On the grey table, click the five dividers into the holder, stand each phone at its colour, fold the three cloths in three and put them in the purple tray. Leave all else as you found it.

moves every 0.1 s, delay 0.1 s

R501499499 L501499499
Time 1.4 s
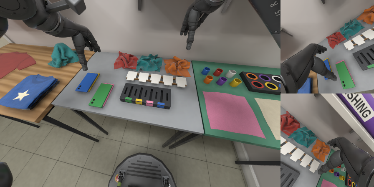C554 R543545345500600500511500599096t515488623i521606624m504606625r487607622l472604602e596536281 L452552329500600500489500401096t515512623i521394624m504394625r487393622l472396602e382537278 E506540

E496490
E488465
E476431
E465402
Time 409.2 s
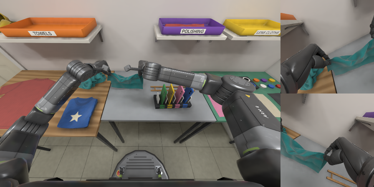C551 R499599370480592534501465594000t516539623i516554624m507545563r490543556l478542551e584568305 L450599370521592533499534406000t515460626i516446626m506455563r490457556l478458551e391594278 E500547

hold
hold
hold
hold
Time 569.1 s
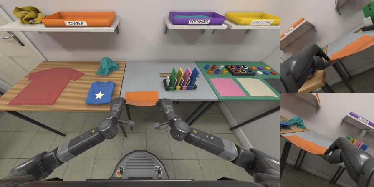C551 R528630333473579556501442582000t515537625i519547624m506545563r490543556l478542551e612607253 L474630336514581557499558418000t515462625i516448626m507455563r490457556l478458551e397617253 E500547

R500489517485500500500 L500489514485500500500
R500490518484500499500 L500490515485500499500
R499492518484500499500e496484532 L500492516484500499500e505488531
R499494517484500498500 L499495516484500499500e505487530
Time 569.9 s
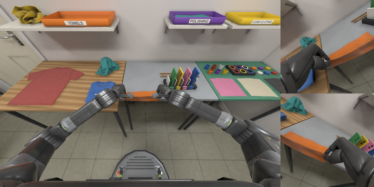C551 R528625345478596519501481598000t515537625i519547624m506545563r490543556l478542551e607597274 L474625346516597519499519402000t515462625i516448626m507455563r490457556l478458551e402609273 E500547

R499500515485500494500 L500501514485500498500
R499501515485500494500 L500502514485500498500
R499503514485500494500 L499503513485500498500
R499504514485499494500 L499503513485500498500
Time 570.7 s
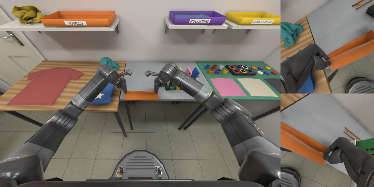C551 R528628357493596473501527596000t514537625i519547624m506545563r490543556l478542551e590589294 L474628356522594474499473404000t514462625i516448626m507455563r490457556l478458551e413601289 E500547

R500510514486500500500 L500510512486500500500
R500510512488500500500 L500510511488500500500
R500509511491500500500 L500509509491500500500
R501508509493500499500 L500507507493500500500
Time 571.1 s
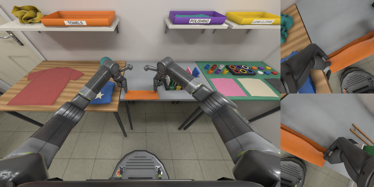C551 R528632362494588453501547588000t514538625i519547624m506545563r490543556l478542551e579585300 L474633361522586454499454411000t514462625i516448626m507455563r490457556l478458551e422596296 E500547

R501505507496500499500 L500506505495500501500
R500502503498500500500
R500500500 L500500500
hold
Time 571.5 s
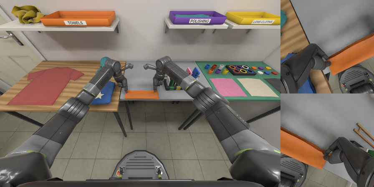C551 R528635365494584447501554584000t514538625i519547624m506545563r490543556l478542551e572584303 L475635363522582447499446416000t514462625i516448626m507455563r490457556l478458551e426594299 E500547

hold
hold
hold
R501499498 L500498499
R501498498 L500498498
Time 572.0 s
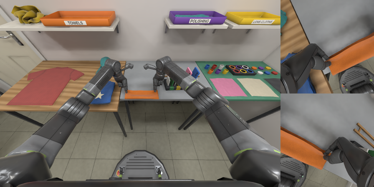C551 R528635365494584447501553585000t514538625i519547624m506545563r490543556l478542551e573584303 L475635363521583448499447415000t514462625i516448626m507455563r490457556l478458551e426594299 E500547

hold
hold
hold
R500502501 L500501500
R500506502 L500504501
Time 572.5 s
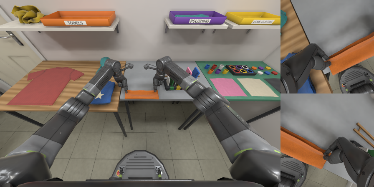C551 R528635365494584447501553585000t514538625i519547624m506545563r490543556l478542551e573584303 L475635363522583448499447415000t514462625i516448626m507455563r490457556l478458551e426594299 E500547

R500507501 L500504501
R500506501 L500503500
R500504500 L500502499
R500502499 L500502499
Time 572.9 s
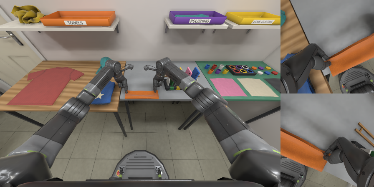C551 R528638366494584447501553585000t514538625i519547624m506545563r490543556l478542551e571584303 L475637364522583448499447415000t514462625i516448626m507455563r490457556l478458551e427594299 E500547

R500500497
R500500495 L500499498
R500499494
R500499494
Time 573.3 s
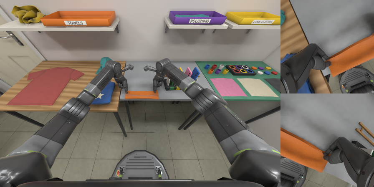C551 R528639365494584447501553585000t514538625i519547624m506545563r490543556l478542551e572585302 L475638364521583448499447415000t514462625i516448626m507455563r490457556l478458551e427594299 E500547

hold
hold
hold
R500499497 L500499497
R500499495 L500499495
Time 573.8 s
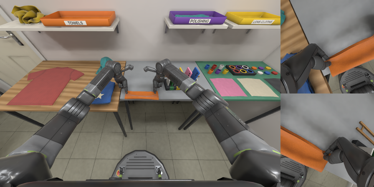C551 R528639364494584447501553585000t514538625i519547624m506545563r490543556l478542551e573586302 L475638363522583448499447415000t514462625i516448626m507455563r490457556l478458551e427595298 E500547

hold
hold
hold
hold
R500497499e501495502 L500498500
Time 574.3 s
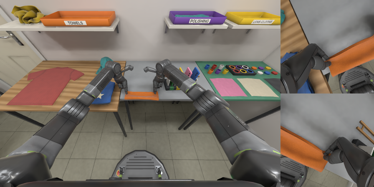C551 R528639363494584447501553585000t514538625i519547624m506545563r490543556l478542551e574586302 L474638363522583448499447415000t514462625i516448626m507455563r490457556l478458551e426595298 E500547

R500494500t501506497i499497498m500499503r500499502l500499501 L500496500t501492497i501507497m500500502r500501502l500501501
R500492502t501495499i497512501m500498507r500498506l500499503 L500495502t501505499i500493500m500501506r500501503l501502505
R500493503t501487499i497522501m500499507l501498507 L500495503t501514499i499484499m500503509r500502508l501501506
R500494504t502487500i497525501m500499508 L500495504t501516500i499482500m500501506r500501505l501502507
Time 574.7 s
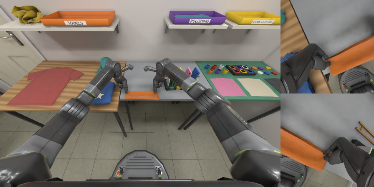C551 R528637364494584447501553585000t514535624i517552625m506544567r490541560l478540553e574584303 L474637363521583448499447415000t515463624i516445625m507456567r490458558l478460554e427594299 E500547

R500494505i499515500m500500502r500500502 L500495505t500511500i499487500
R500494507t500496500i500505500m500500502r500500502l500500502 L500494507i499495500m500500502r500500502
R500494507m500500502r500500502l500500502 L500493507m500500502r500500502l500500501
R500492507i500499500m500500502r500500502 L500492507m500500502r500500502
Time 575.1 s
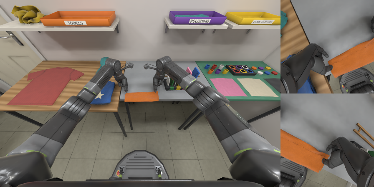C551 R528635367494584447501554584019t515523624i515571626m506543572r490541563l479539558e571582304 L475635366522582448499447415018t515476624i515430625m507457572r490459564l479461559e429591301 E500547

R500490506m500500502r500500502 L500491506m500499502r500500502
R500493504r500500502 L500493503i500501500
hold
hold
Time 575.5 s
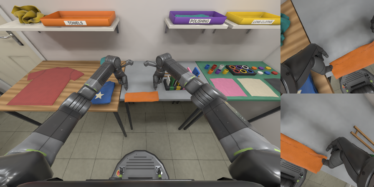C551 R528632369494584447501554584019t515523624i515570626m506543574r490540565l479539560e569580305 L475632368522583448499447415019t515477624i515429625m507457574r490459566l479461559e430589302 E500547

L500499499
R501498498501500500500t500497500i500503500 L500499499t500503500i500497500
R501496497503500500500t500492500i500509500 L501497498503500500500t500509500i500491500
R501494494506501501500t500489500i500511500 L501494495507500500500t500511500i500489500
R501492491510501502500t500492500 L501492492510500501500
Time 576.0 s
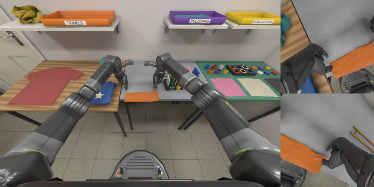C551 R528632369494585448501552586023t515520624i515574626m506543574r490540566l479539560e571580304 L475632368522583449499448415023t515480624i515427625m507456574r490459566l479461559e429590302 E500547

R501490489513501503500i500503500 L502490490512500501500
R501489488514502504500 L502488490515500501500e479510487
R501489486515502504500 L502488489516501501500
R501490485516501504500 L502490487516501501500
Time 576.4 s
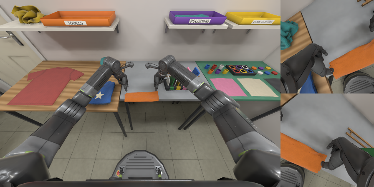C551 R528629366490593464501536593035t515513624i515581626m506543574r490541566l479539560e583585299 L475629366520592465500465406035t515488624i515419625m507456574r490459566l479461559e421595297 E500547

R501492484516500504500 L501493486516500501500
R501494483516500503500 L501494484517500501500
R500496483516500503500 L500496483517500501500
R500497482517500503500 L500498482516500501500
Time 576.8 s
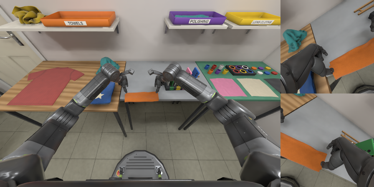C551 R529626360484598491501509600035t515512624i515581626m506543574r490541566l479539560e597591288 L476626361518598492499492400035t515488624i515419625m507456574r490459566l479461559e411602287 E500547

R500498482517500503500 L500498482516500501500
R500499482516500503500 L500498482516500501500
R500499482516500503500e517509477 L500498482516500501500
R500499482517499503500 L500499482517500501500
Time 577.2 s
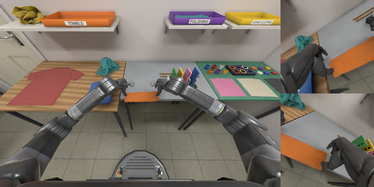C551 R528625355480597513501487599035t515512624i515581626m506543574r490541566l479539560e603595280 L476625355517598513499514401035t515488624i515419625m507456574r490459566l479461559e406606280 E500547

R500500482517499503500 L500500483517500501500
R500502484516499503500 L500502484516500501500
R501504486517500502500 L500504485517500500500
R501506487517500502500 L500507487517500500500e494512473
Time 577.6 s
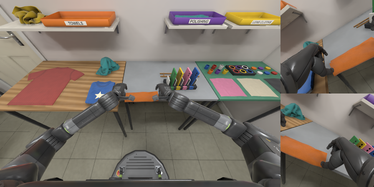C551 R528625348476590536501463593035t515512624i515581626m506543574r490541566l479539560e609600269 L476625349516592537499538407035t515488624i515419625m507456574r490459566l479461559e402612269 E500547

R501508487517499502500 L500509488517499501500e496512473
R501511489516499501500 L500511489516499501500
R501513490515499501500 L500514490515500501500
R500519493513500501500e494516477 L500519493513500500500
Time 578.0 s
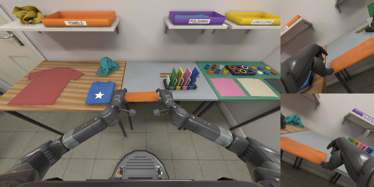C551 R529629344474576559501439579035t515512624i515581626m506543574r490541566l479539560e610609254 L476629344515578560499561421035t515488624i515419625m507456574r490459566l479461559e400618255 E500547

R499524498510500500500 L500523498509500500500
R499525505506500500500 L500524505505500500500
R500521510503500500500 L500521510503500500500
R500516512 L500516512
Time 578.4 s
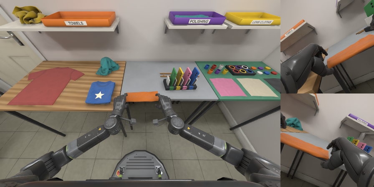C551 R529637344473569567501430572035t515512624i515581626m506543574r490541566l479539560e606613250 L476637344515571569499570428035t515488624i515419625m507456574r490459566l479461559e402621250 E500547

R500510512 L500510512
R500505513 L499505510
R500503514 L499502508e501499507
R500502515 L500500507e501498507
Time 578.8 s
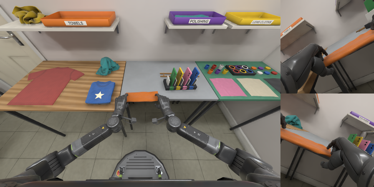C551 R529643349473568568501429571035t515512624i515581626m506543574r490541566l479539560e603616251 L476643349515570570499571429035t515488624i515419625m507456574r490459566l479461559e405623250 E500547

R500502513 L500499507e501499506
R500502508 L500499505
R500503503 L500499503
R500501500 L500498503
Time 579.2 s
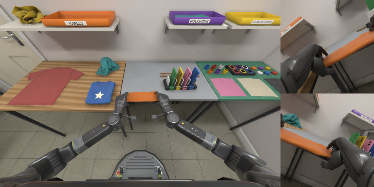C551 R529644354473568568501430571035t515512624i515581626m506543574r490541566l479539560e601616253 L476643351515570570499571429035t515488624i515419625m507456574r490459566l479461559e405622253 E500547

R500501499
R500501498 L499499502
R500500497 L499499502
R500500496 L500498502
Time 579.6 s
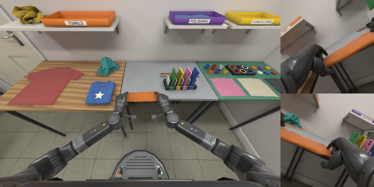C551 R529645354473568568501429571035t515512624i515581626m506543574r490541566l479539560e601617253 L476643353515570570499571429035t515488624i515419625m507456574r490459566l479461559e406622253 E500547

R500500496
L500499501
R500498499
R500495501
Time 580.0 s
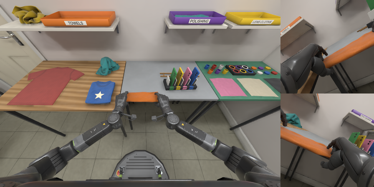C551 R529645352473568568501429571035t515512624i515582626m506543574r490541566l479539560e601617252 L476642353515570570499571429035t515488624i515419625m507456574r490459566l479461559e406622254 E500547

R500492501
R500493501
hold
hold
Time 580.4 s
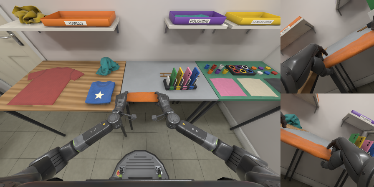C551 R529643353473568568501430571035t515512624i515581626m506543574r490541566l479539560e602616253 L476642353515570570499571429035t515488624i515419625m507456574r490459566l479461559e406622254 E500547

hold
hold
hold
R499499500
R499499501
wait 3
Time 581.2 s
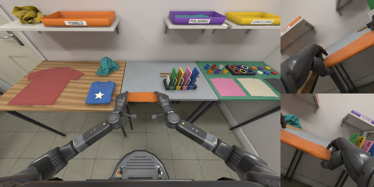C551 R529642353473568568501429571035t515512624i515581626m506543574r490541566l479539560e602616253 L476642353515570570499571429035t515488624i515419625m507456574r490459566l479461559e406622254 E500547

R500497499t500506500i500495500 L500497499t500494500i500505500
R500494498e504495503 L500495498
R500492497i500495500 L500493498t500494500i500505500
R500493497t500504500i500495500 L500493498t500496500i500505500
R500494498t500503500i500494500 L499494497t500497500i500505500
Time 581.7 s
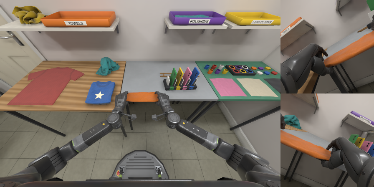C551 R529641352473568568501429571028t515518624i515576626m506543574r490541566l479539560e603615254 L476641353515570570499571429028t515483624i515423625m507456574r490459566l479461559e405622254 E500547

R500494498t500503500i500494500 L500495497t500497500i500505500
R500495497t500504500i500494500 L500496497t500496500i500505500
R500497497t500504500i500494500 L500496497t500496500i500505500
R499498497t500504500i500494500 L500498497t500496500i500505500
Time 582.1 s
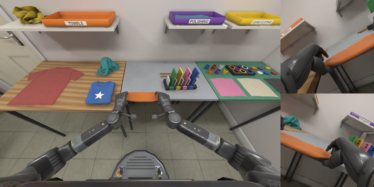C551 R529639351473568568501430571019t515522624i515569626m506543574r490541566l479539560e604614253 L476639352515570570499571429020t515478624i515430625m507456574r490459566l479461559e404621253 E500547

R499499497t500504500i500494500 L500499497t500496500i500505500
R500500497t500504500i500494500 L500500497t499496500i500505500
R500500497t500504500i501494500 L500500498t499496500i500505500
R500500497t500505500i501493500 L500500498t500495500i501505500
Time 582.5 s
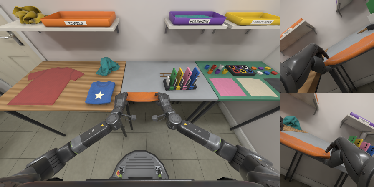C551 R529639350473568568501429571012t515526624i516562626m506543574r490541566l479539560e604614253 L476639351515570570499571429013t515474624i515435626m507456574r490459566l479461559e404622253 E500547

R500501498t500505500i501494500 L500500497t500495500i500505500
R500501498t499505500i500493500 L499501497t500495500i500505500
R500501498t499505500i500493499 L499501498t500495500i500505500
R500501498t500505500i501494499 L500501498t500495500i501506500
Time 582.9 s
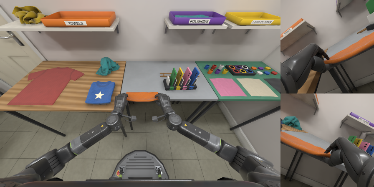C551 R529639349473568568501429571003t515532624i516555626m506543574r490541566l479539560e604614252 L476639350515570570499571429005t515468624i516441626m507456574r490459566l479461559e404622252 E500547

R500500498t500505500i501494498 Lt500495500i501506500
Rt500506500 Lt500495500i501506499
Rt500507500 Lt500495500i501506499
Rt500508499i500499500 Lt500494499i501506498
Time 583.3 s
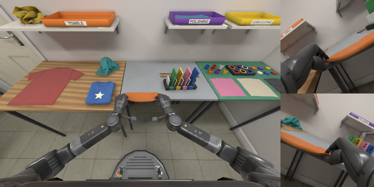C551 R529639348473568568501429571000t515535625i517552626m506543574r490541566l479539560e604614252 L476639349515570570499571429000t515464625i517447626m507456574r490459566l479461559e404622252 E500547

Rt501508498i501495499 Lt500493499
Rt501512496i502489496m500500497r500500498l500500498 Lt500493498
Rt502515494i503484494r500500497l501500497 Lt501487497i502509497m500500498r500500499l500500499
Rm500500497 Lt501482495i502514495m500500497r500500497l501500497
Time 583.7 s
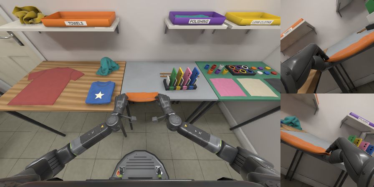C551 R529639348473568568501429571000t515537625i517553626m506543573r490541565l479539559e604614252 L476639349515570570499571429000t515464626i517449625m507456574r490459566l479461559e404622252 E500547

Rt501515495m500500497r500500497l501501497 Lt501481494m500500497
Rm500500497r500500497 L499500500m500500497r500500497l501499497
Rm500500497l500500498 L499501501i503515494m500500497r500500497l501500497
Rm500500497r500500497l500500498 Lm500500497l500500498
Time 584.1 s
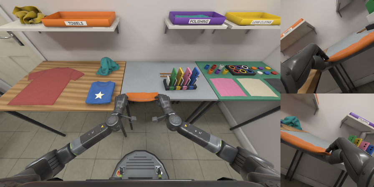C551 R529639349473568568501429571000t516536625i518552626m506543569r490540561l479540555e604614252 L476639349515570570499571429000t514463626i517448626m507456570r490460562l479460556e404622252 E500547

Rm500500497l500500498 Lm500500497r500500497l500500498
Rm500500497r500501497l500501498 L500500500m500500497l500500498
Rm500500497l500501498 Lm500500497r500499497l500499498
R499496501499500500500r499501498 L500496501499500500500m500500497l500499498
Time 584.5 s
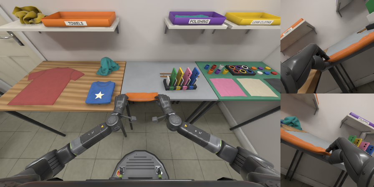C551 R529639349473568568501429571000t516536625i518552626m506544566r491541558l479540553e604614252 L476639349515570570499571429000t515463626i519450625m507456567r490460559l479460554e404622252 E500547

R500489503498500500500m500501498l500501499 L500489503498500500500m500500497r500499498
R501481506497500500500r499501499l500501499 L499481506497500500500m500499498l500499499e495492515
R501474508495500500500m500501499 L499474508495500500500r499499499l500499499
R500469510493500500500r500502499 L499469510493500500500m500499499
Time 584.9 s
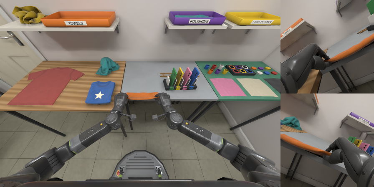C551 R529635350473570566501431573000t516537625i518552626m506544563r490542557l478542551e606612254 L476635350515572568499569427000t515464626i519450625m507456563r490459557l478459552e403620255 E500547

R500465512491500500500e509476528 L499465512491500500500r499499499
R500463511491500499500e508474529 L499462512491500500500r500499499
R500462509492500499500e505476526 L500461509492500500500
R500462505494500499500e504479522 L500462504494500501500
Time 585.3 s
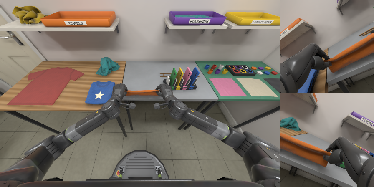C551 R529619354473578557501441581000t516536625i518552626m506545563r490543556l478542551e609601267 L475619355515580558499558419000t515464626i519450625m507455563r490458556l478458551e402612269 E500547

R499461501496501499500e502481519 L500462500496500501500
R499460498497501498500e500482518 L500461498497500500500
R499460497498501497500e499482518 L500460497498500500500
R499462497498501497500e498482518 L500461497498499501500
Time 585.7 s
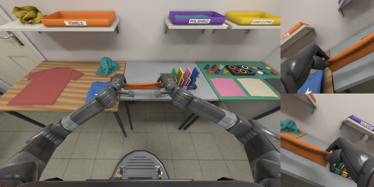C551 R529603355476582552501446584000t516536625i518552626m506545563r490543556l478542551e610593275 L475603355514584553499553415000t515464626i519450625m507455563r490457556l478458551e402606278 E500547

R499461497498502498500 L500461497498499501500
R500460497497502498500 L500461497498500500500
R500461496498501498500 L499461497498500500500
R499460497498501497500 L500460497498500500500e507477523
